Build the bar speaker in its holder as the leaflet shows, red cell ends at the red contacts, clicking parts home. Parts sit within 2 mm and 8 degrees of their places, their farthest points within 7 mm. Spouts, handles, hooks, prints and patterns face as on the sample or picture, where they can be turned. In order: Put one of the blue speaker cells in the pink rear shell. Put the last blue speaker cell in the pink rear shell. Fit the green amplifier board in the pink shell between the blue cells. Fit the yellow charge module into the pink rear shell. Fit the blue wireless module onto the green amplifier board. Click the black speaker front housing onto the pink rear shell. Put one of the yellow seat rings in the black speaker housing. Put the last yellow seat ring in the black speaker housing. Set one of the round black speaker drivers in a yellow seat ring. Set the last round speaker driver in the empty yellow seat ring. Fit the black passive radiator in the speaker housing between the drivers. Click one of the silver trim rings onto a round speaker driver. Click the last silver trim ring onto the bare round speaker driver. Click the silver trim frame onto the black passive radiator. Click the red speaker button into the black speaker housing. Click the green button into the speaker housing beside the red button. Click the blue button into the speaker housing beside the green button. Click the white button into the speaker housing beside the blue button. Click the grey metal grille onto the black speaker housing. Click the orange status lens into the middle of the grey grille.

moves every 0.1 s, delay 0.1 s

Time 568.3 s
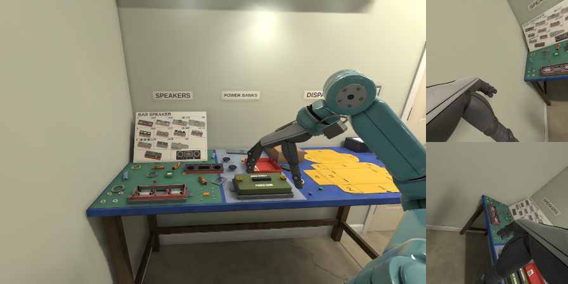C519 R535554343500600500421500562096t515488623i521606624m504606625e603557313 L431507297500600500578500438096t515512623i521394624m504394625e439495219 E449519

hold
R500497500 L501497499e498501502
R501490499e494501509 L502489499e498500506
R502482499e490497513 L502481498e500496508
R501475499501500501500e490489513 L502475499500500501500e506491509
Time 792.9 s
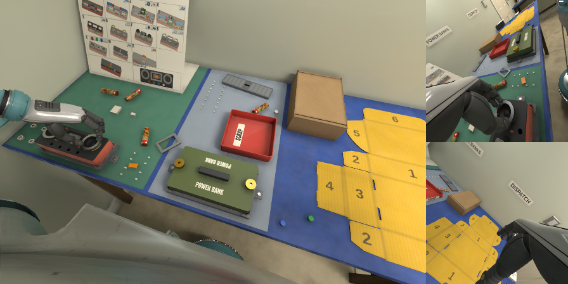C557 R625540250500600500530500595096t515488623i521606624m504606625e627550186 L415600315502600499412501452033t516478624i524431625m506428625e367543240 E518557

L500502500
L500503500
L500503500
L500503500
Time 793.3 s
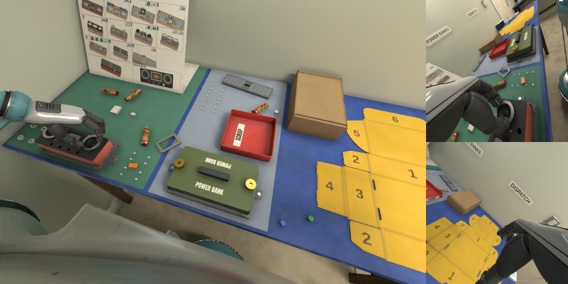C557 R625540250500600500530500595096t515488623i521606624m504606625e627550186 L415601315502600499412501452033t516478624i524431625m506428625e367543240 E518557

Lt501488497m500507498
Lt501486497i499506499m500508498
Lt501484496i499507498m500509497
Lt501483496
hold
L500503500
L500505500
L500507500500500501500
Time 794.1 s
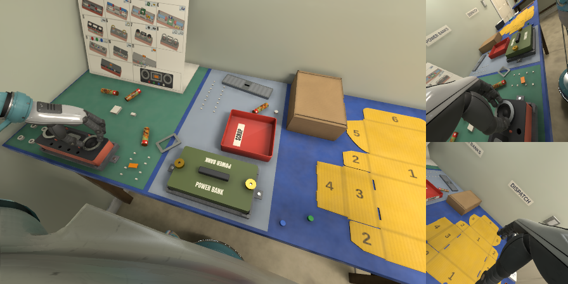C557 R625540250500600500530500595096t515488623i521606624m504606625e627550186 L415601315501600499412501452033t515478624i524431625m506429625e367543241 E518557

L499508500
L499510499499501501500
L499512499
L499512500
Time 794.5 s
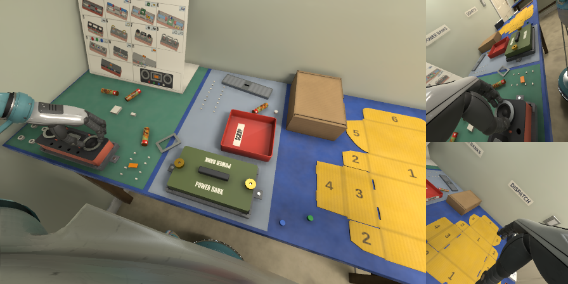C557 R625540250500600500530500595096t515488623i521606624m504606625e627550186 L415602315500600499412500453033t516478624i524431624m506429625e367543241 E518557

hold
hold
L499505500
L500500500500500500500t501487497i499503500m500504499
L501499500t500498499i500496501m500498500
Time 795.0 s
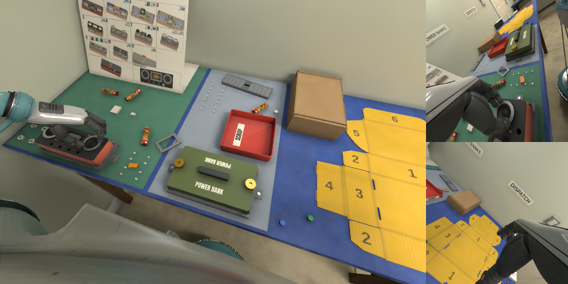C557 R625540250500600500530500595096t515488623i521606624m504606625e627550186 L415601315500600498412499453033t516479624i524431624m506429625e367542242 E518557

L501498500t500505500i500492501m501494501
L501494501t500506500i500491500m501493500
L501489501t500507500i500493500e500503498
L500486500t500503500i500498500m500498500
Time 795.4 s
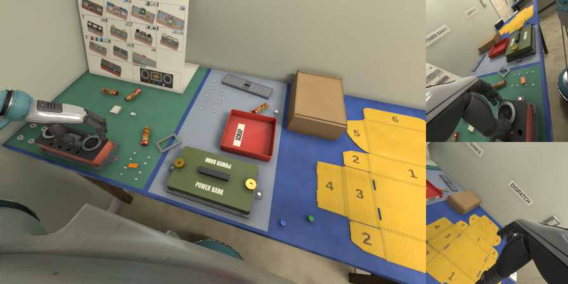C557 R625540250500600500530500595096t515488623i521606624m504606625e627550186 L415600315500600499412500453044t515482624i524424625m507423625e367542241 E518557

L500486500
L500491500
hold
hold
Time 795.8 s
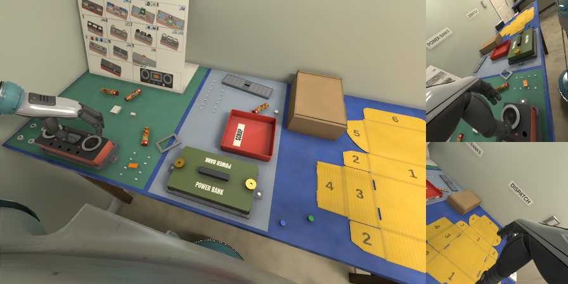C557 R625540250500600500530500595096t515488623i521606624m504606625e627550186 L415595315500600499412500453047t515484624i524423625m507422625e367543241 E518557

hold
L511500502500499500500t500505500i500494500m500494500
L524500504500498500500t500511500i500489500m500489500
L538500506500497500500t500512500i500488500m500488500
L547500508499496499500t500508500
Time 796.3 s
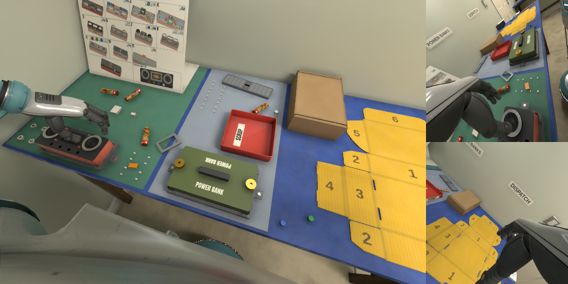C557 R625540250500600500530500595096t515488623i521606624m504606625e627550186 L420595316500600499413500451056t515489624i524417625m507417625e367542243 E518557

L553500509499496499500m500497500
L556501509500496499500
L556501509500496499500
L554502508499496499500
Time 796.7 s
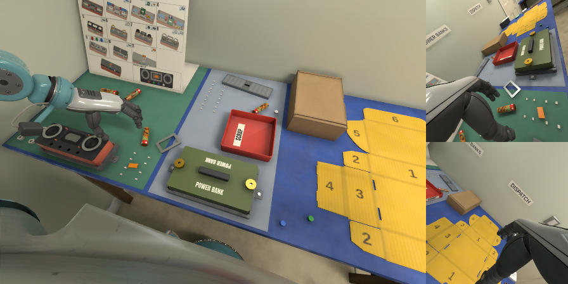C557 R625540250500600500530500595096t515488623i521606624m504606625e627550186 L441595319500600498415499447072t515497624i524410625m507410625e368539261 E518557

L547509507499496499500
L538516506500496499500
L524522504
L512524502
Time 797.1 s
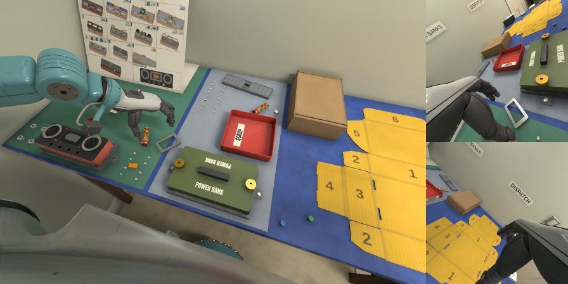C557 R625540250500600500530500595096t515488623i521606624m504606625e627550186 L461599323501600497418499442072t515497624i524410625m507410625e375538282 E518557

L504520501e506502509
L501515500e503499505
L500507500500500500500
hold
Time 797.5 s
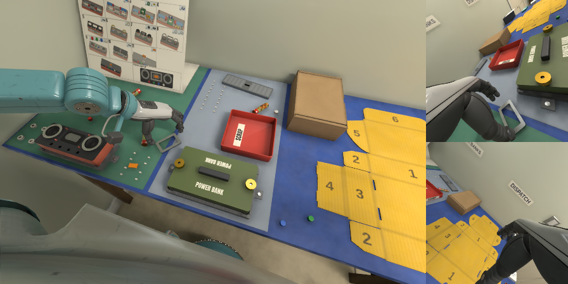C557 R625540250500600500530500595096t515488623i521606624m504606625e627550186 L465607323502600497419500442072t515497624i524410625m507410625e378539287 E518557

L499500500
hold
hold
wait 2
L500505500
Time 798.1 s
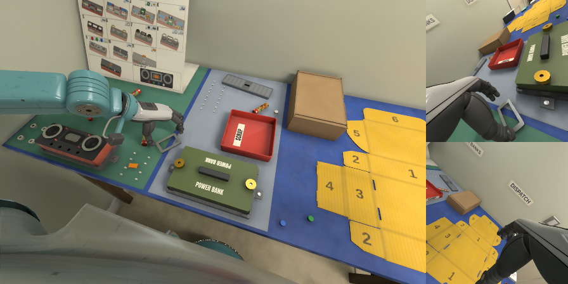C557 R625540250500600500530500595096t515488623i521606624m504606625e627550186 L464608323502600497419500442072t515497624i524410625m507410625e378539287 E518557

L500509501
L500511501
L500511500
L500510499
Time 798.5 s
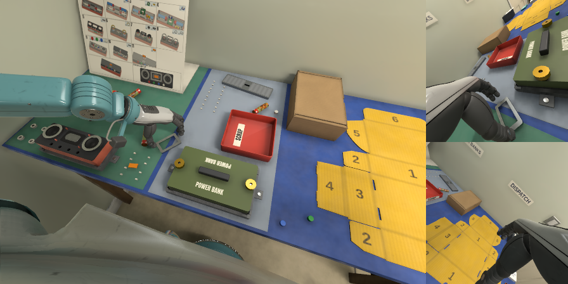C557 R625540250500600500530500595096t515488623i521606624m504606625e627550186 L464611324502600497419500442072t515497624i524410625m507410625e379540288 E518557

L500507500
hold
L500501500
hold
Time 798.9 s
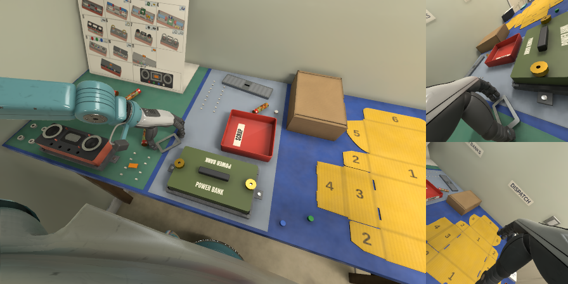C557 R625540250500600500530500595096t515488623i521606624m504606625e627550186 L464614323502600497419500442072t515497624i524410625m507410625e379541289 E518557

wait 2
Lt500493500i500505500m500505500
hold
Li500505500m500505500
Lt500495500i500505500m500505500
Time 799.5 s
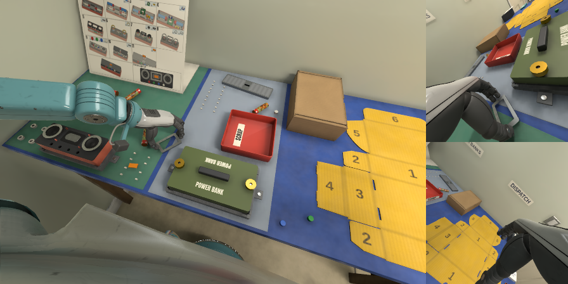C557 R625540250500600500530500595096t515488623i521606624m504606625e627550186 L464614323502600497419500442062t515491624i524414625m507414625e379541289 E518557

Lt500495500i500505500m500505500
Li500505500m500501500
Lt500496500i500505500m500499500
Lt500501500i500505500m500498500
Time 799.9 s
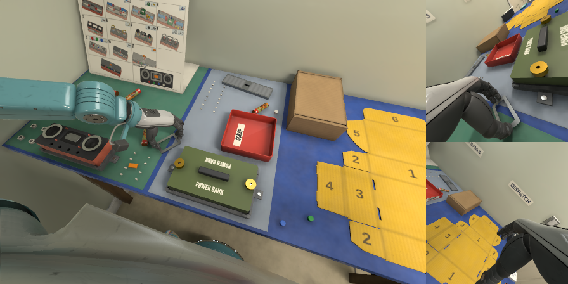C557 R625540250500600500530500595096t515488623i521606624m504606625e627550186 L464614323502600497419500442055t515488624i524419625m507417625e379541289 E518557

Lt500501500i500505500
Lt500500501i500501500m500501500
Lt500492500i500502500m500504500
Lt501485498i499506499m500507499
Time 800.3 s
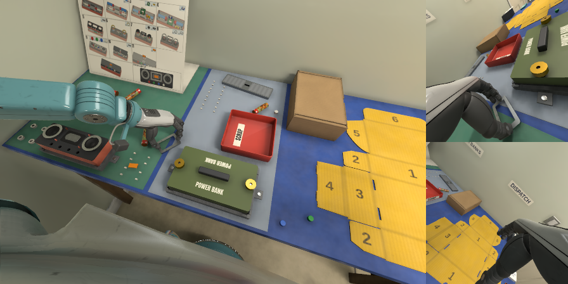C557 R625540250500600500530500595096t515488623i521606624m504606625e627550186 L464614323502600497419500442054t515488625i524423625m507416625e379541289 E518557

Lt501480497i499509499m500509498
hold
hold
hold
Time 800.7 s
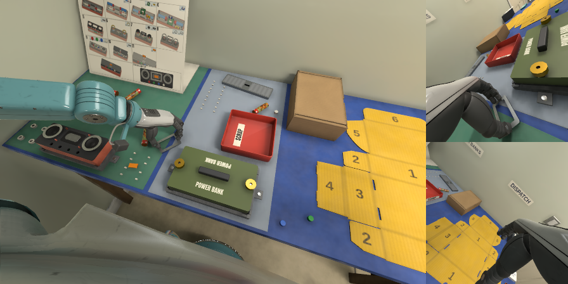C557 R625540250500600500530500595096t515488623i521606624m504606625e627550186 L464614323502600497419500442051t514486624i524422626m507419625e379541289 E518557

hold
L500500500
L500499500
L500498500
L500498501
L500498501
L500497500
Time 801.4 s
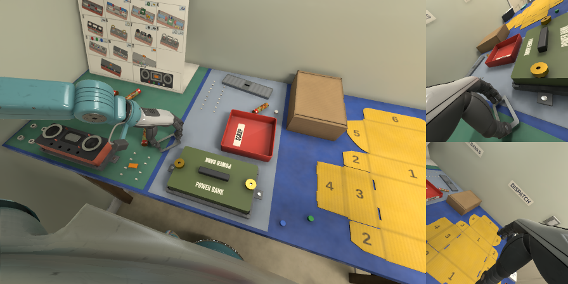C557 R625540250500600500530500595096t515488623i521606624m504606625e627550186 L464613323502600497419500441051t514486624i524422626m507419625e379540289 E518557

L500496500
L500495500
L500495500
L500496500
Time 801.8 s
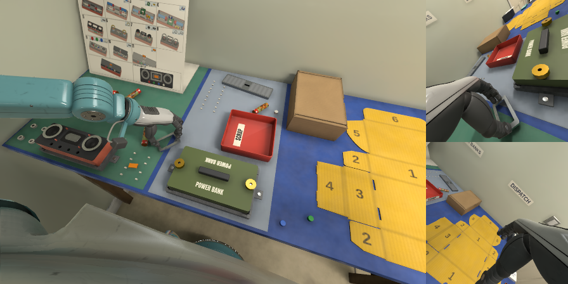C557 R625540250500600500530500595096t515488623i521606624m504606625e627550186 L464611324502600497419500442051t514486624i524422626m507419625e379540288 E518557

hold
hold
hold
L500489500
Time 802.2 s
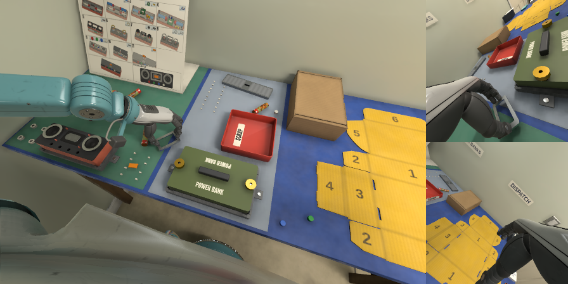C557 R625540250500600500530500595096t515488623i521606624m504606625e627550186 L464610324502600497419500442051t514486624i524422626m507419625e378540288 E518557

L498476500
L490466499500502500500
L481464499500505500500
L472472498500510500500
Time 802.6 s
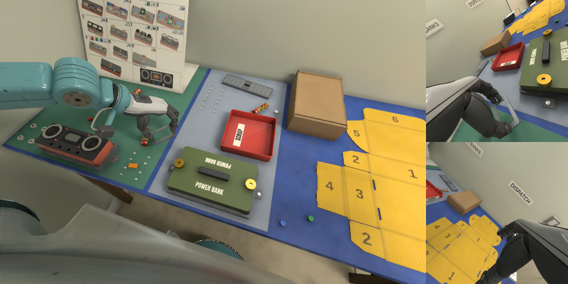C557 R625540250500600500530500595096t515488623i521606624m504606625e627550186 L461600323501600497418500443051t514486624i524422626m507419625e376538284 E518557

L464483498499516500500
L458493498499519500500
L454498498500520499500
L451500497500520500500
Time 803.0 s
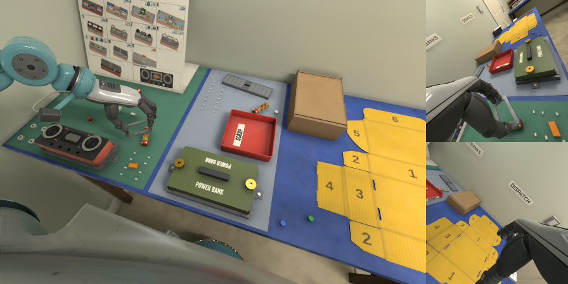C557 R625540250500600500530500595096t515488623i521606624m504606625e627550186 L446594322501600496407500463051t514486624i524422626m507419625e370538271 E518557

L450500497500520500500e495505480
L451500498500520500500e496505486
L451501498500520500500e497504492
L451501498500519501500e498501496
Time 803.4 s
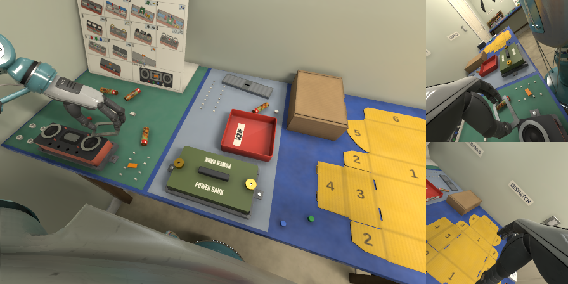C557 R625539250500600500530500595096t515488623i521606624m504606625e627549186 L425593321501600497400501490051t514486624i524422626m507419625e368539261 E518557

L453501497500519501500e500500501
L459502498499517501500e501500504
L465504499499515501500
L473507499500512501500
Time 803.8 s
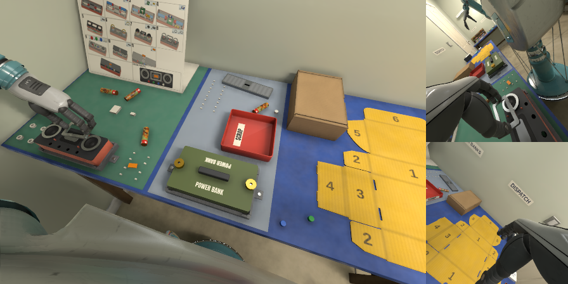C557 R625539250500600500530500595096t515488623i521606624m504606625e627549186 L406593319501600496401502515051t514486624i524422626m507419625e368539260 E518557

L480510499500508501500
L487512499500504501500
L494511500
L498507500
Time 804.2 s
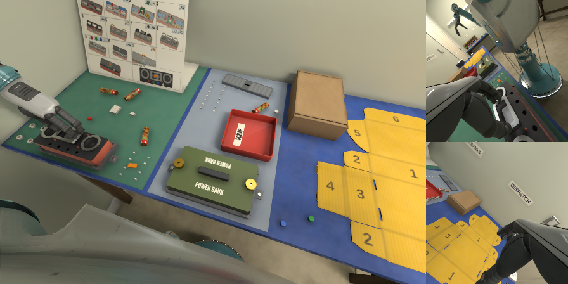C557 R625539250500600500530500595096t515488623i521606624m504606625e627549186 L399597319501600497403501526051t514486624i524422626m507419625e368539262 E518557

L500503500500500501500
hold
hold
hold
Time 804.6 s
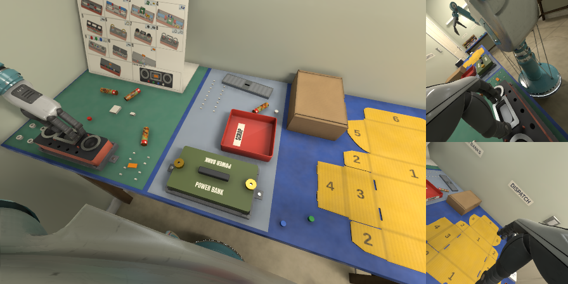C557 R625539250500600500530500595096t515488623i521606624m504606625e627549186 L399598319500600497403500526051t514486624i524422626m507419625e368539262 E518557

hold
hold
L500502500
L500504500
L500504500499500500500
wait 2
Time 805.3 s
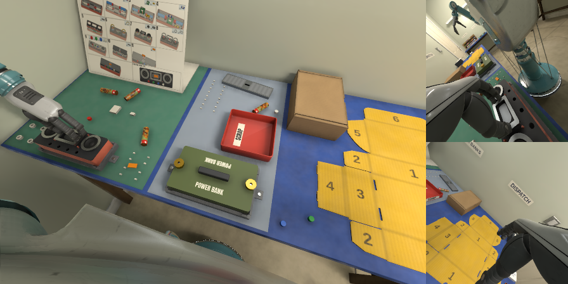C557 R625539250500600500530500595096t515488623i521606624m504606625e627549186 L399600319500600496403501526051t514486624i524422626m507419625e368539263 E518557

hold
L501500500
hold
L501501500
L500502500
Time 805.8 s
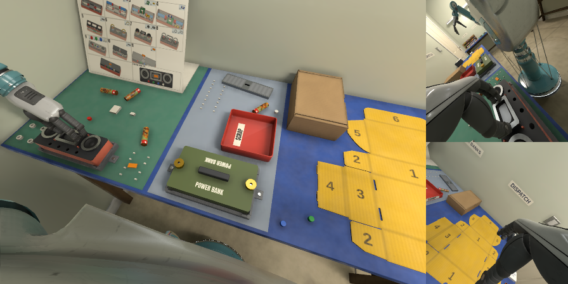C557 R625539250500600500530500595096t515488623i521606624m504606625e627549186 L399600319500600496403501526051t514486624i524422626m507419625e368539263 E518557

L500503500
L500503500
hold
hold
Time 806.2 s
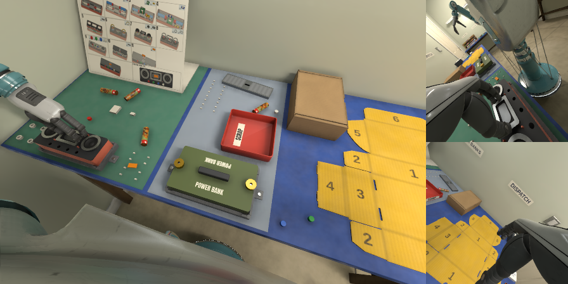C557 R625539250500600500530500595096t515488623i521606624m504606625e627549186 L399600319500600496403501526051t514486624i524422626m507419625e368539263 E518557

L500503500
L500504500
L500506500500500501500
L500507500
L499509500
L499510500
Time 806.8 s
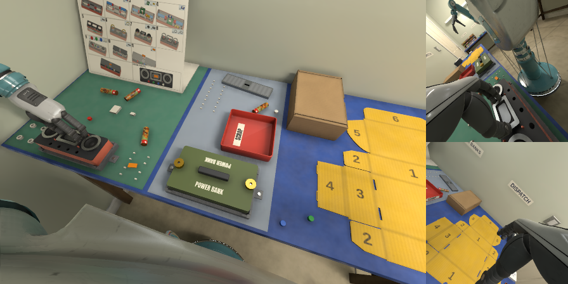C557 R625539250500600500530500595096t515488623i521606624m504606625e627549186 L399601319499600496403500526051t514487624i524423626m507419625e368539263 E518557

L499511500500500501500
L499512500
hold
hold
L499505500t502482498i499506499m499505500
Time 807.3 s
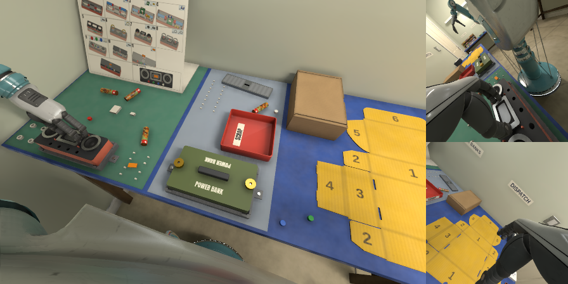C557 R625540250500600500530500595096t515488623i521606624m504606625e627549187 L399601319499600497403500526051t514488624i524423625m507420624e368539264 E518557

L500500500500500500500t502491499i499500500m499500500
L500499500t502502500i500493500m499495501
L501498500t501506500i500491500m500494501
L501493500t501507500i500490500m500494501
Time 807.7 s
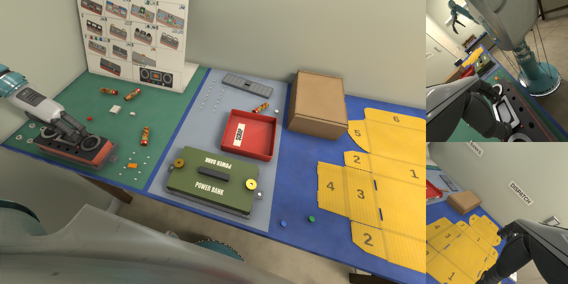C557 R625539250500600500530500595096t515488623i521606624m504606625e627549186 L399600319499600497403500526054t514487624i523420625m506417625e368539263 E518557

L500489500i500495500m500497500
L500487500t500502500m500499500
L500487500
L500491500i500501500
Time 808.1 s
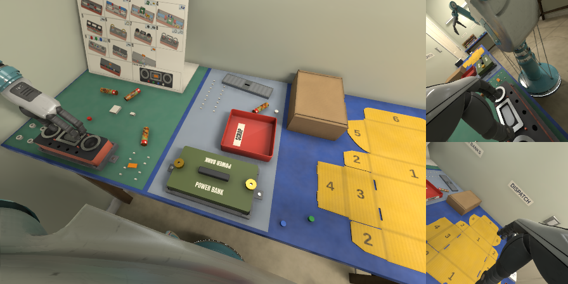C557 R625539250500600500530500595096t515488623i521606624m504606625e627549186 L399596319499600497403500526065t515494624i524413625m506413625e368539262 E518557

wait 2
L500500500
hold
Li500499500m500501500
Lt500504501i498494501m499513496
Lt500511500i495487500m498534480
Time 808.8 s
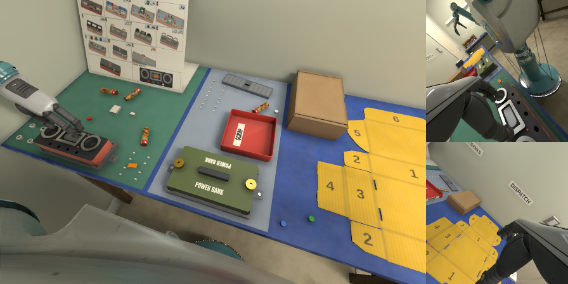C557 R625539250500600500530500595096t515488623i521606624m504606625e627549186 L399594319499600497403500526065t515494624i524414625m506413625e368539262 E518557

Lt500516499i493484499m499539461
Lt501514498i494488498m501528459
Li496493498
Lm501503489
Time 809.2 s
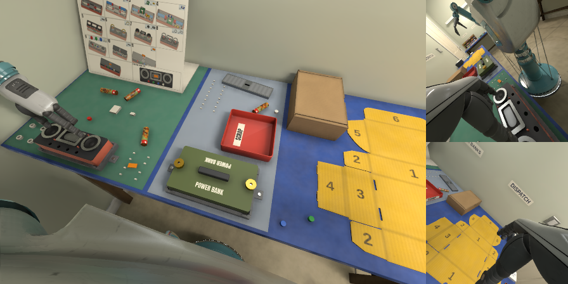C557 R625539250500600500530500595096t515488623i521606624m504606625e627549186 L399594319499600497403500526068t515509624i517396625m505454589e368539262 E518557

Lm500501494
Lt500501500m500500495
L499500505500499499500t500490501i500505502
L497500514500497499500t500485501i500511502
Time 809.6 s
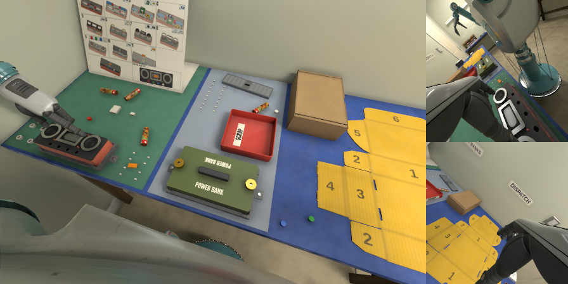C557 R625539250500600500530500595096t515488623i521606624m504606625e627549186 L399594319499600497403500526071t515512623i515394624m506457576e368539262 E518557

L495500525500494498500t500488501i500511501
L493500535500492497500t500491501i500511499
L492502541500490496500i500511491
L492505542499489496500i500513485
